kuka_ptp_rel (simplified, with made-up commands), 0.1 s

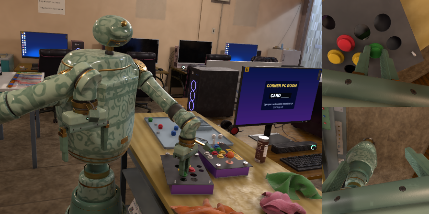R joints -41 77 70 131 158 -146 114, 274 -436 1111, 0 1 -100, -40 -92 -1, 110. L joints 60 0 -65 80 96 -130 -83, 453 -33 906, 0 0 -100, -27 -96 0, 21. Torso joints 361. Base. Camera 742 -1028 1463, -37 89 -27, 91 40 7

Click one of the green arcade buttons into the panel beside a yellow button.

R: PTP_REL {A1 0.13, A2 0.17, A3 -0.30, A4 -0.22, A5 -0.27, A6 0.24, A7 -0.26}
L: PTP_REL {A1 -0.45, A2 -0.15, A3 0.02, A4 -0.59, A5 -1.02, A6 0.79, A7 -0.93}
L: GRIP(0.0)
